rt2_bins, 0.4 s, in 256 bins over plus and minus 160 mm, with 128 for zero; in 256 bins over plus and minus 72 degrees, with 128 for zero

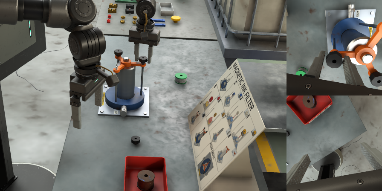R 563 -266 283, 0 0 -100, 0 -100 0, 110. L 516 256 200, 0 0 -100, -99 -13 0, 39. Base. Camera 1039 -1116 947, -30 80 -53, 92 38 5

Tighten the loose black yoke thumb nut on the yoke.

0 128 128 128 128 128 128 0 128 128 128 128 128 176 254 128 128 128
